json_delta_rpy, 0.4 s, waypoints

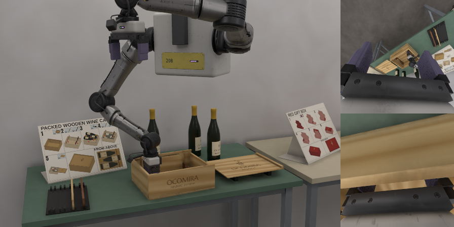R 116 -164 57, 0 0 -100, -59 -81 0, 92. L 607 110 663, 0 0 -100, 0 -100 0, 94. Base. Camera 1602 873 748, -83 -52 -21, -52 85 -2

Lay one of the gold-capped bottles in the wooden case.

{"right": {"position": {"x": -15.6, "y": -13.0, "z": 112.7}, "rotation": {"roll": 1.6, "pitch": 5.5, "yaw": 1.9}}, "left": {"position": {"x": 0.0, "y": 0.0, "z": 0.2}}}
